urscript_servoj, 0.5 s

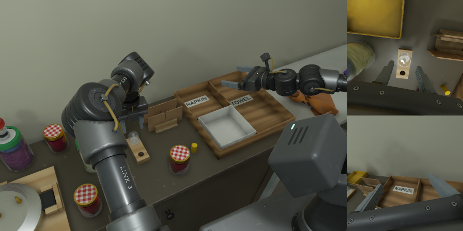R joints 100 61 -107 113 -12 -21 -81, 664 -269 191, 83 44 -34, 47 -88 0, 110. L joints 113 8 -124 68 -70 32 -33, 632 159 105, 0 0 -100, -3 -100 0, 53. Torso joints 737. Base. Camera -10 300 855, 62 -29 -73, -40 -92 3
servoj([1.7405, 1.0608, -1.8701, 1.9680, -0.2084, -0.3725, -1.4087]) # right
rq_move(1) # right
servoj([1.9661, 0.1403, -2.1669, 1.1910, -1.2142, 0.5568, -0.5707]) # left
rq_move(132) # left
set_torso([0.737])
set_base([0.000, 0.000, 0.0000])

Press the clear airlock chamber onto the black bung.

servoj([1.7398, 1.0603, -1.8702, 1.9665, -0.2079, -0.3717, -1.4090]) # right
servoj([1.9060, 0.1559, -2.1634, 1.2119, -1.1769, 0.4932, -0.5486]) # left
